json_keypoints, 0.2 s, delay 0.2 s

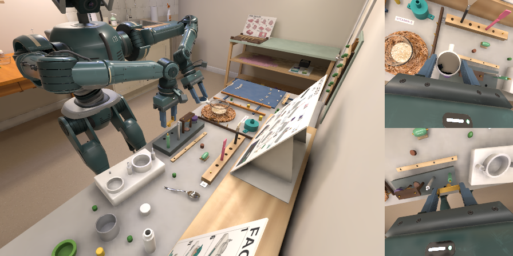R 453 2 165, -1 0 -100, 0 -100 0, 49. L 452 243 167, 57 1 -82, 1 -100 0, 58. Base. Camera 882 -489 605, -44 68 -59, 82 57 4
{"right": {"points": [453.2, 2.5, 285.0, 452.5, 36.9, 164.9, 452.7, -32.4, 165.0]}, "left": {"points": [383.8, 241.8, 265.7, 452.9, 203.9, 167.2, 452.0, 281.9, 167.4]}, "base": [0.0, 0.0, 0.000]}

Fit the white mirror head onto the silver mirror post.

{"right": {"points": [448.8, 0.0, 265.2, 448.1, 29.6, 145.1, 448.2, -30.1, 145.2]}, "left": {"points": [383.8, 241.7, 265.6, 452.8, 208.6, 167.1, 452.0, 276.8, 167.3]}, "base": [0.2, 0.2, 0.000]}
